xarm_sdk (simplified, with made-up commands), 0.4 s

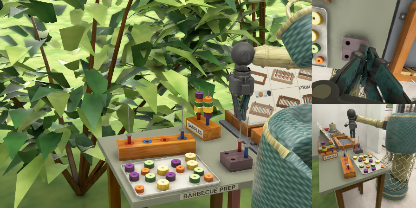R 649 -92 189, 0 0 -100, -14 -99 0, 3. Camera -918 760 891, 89 -30 -35, -32 -95 -1
arm.set_servo_cartesian([648.7, -91.7, 188.7, -180.0, 0.2, -7.8])
arm.set_gripper_position(23)

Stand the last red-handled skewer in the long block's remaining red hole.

arm.set_servo_cartesian([648.9, -92.1, 195.4, -180.0, 0.2, -7.9])
arm.set_gripper_position(0)
